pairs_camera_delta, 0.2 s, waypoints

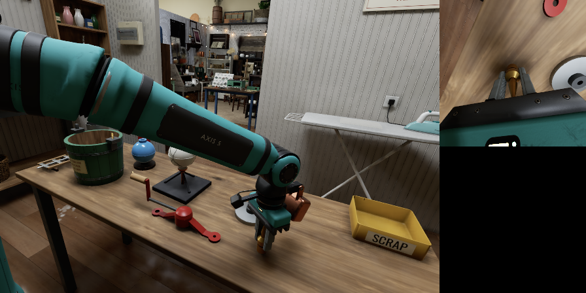R 115 248 558, -5 93 36, -42 -35 84, 28. Camera 471, 5 -93 -36

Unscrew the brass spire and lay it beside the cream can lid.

position x=-1 y=+11 z=+4 rotation rx=+0.0 ry=-0.1 rz=+0.0 grip=-28
